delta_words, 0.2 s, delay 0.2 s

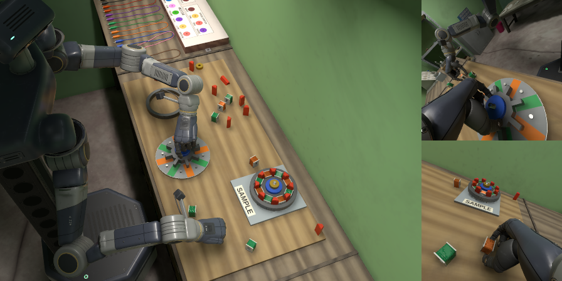R 6 1179 562, -4 96 28, 99 -1 16, 21, tips 15 22 125, 15 71 126, 6 44 75, -10 40 66, -22 39 59. L -95 1147 862, 2 100 -1, 17 1 99, 33, tips 15 -14 124, 15 -78 125, 6 -45 62, -10 -43 56, -22 -42 51. Base. Camera 2011, 0 79 62, 100 0 0

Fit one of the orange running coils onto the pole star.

R right 2 down 2 near 1 tipleft 1 close 21t500509500i500490500m500500500r500500500l500500500 L down 2 near 1 tipaway 0 open 5t500504500i500496500m500500500r500500500l501501500 B500500500
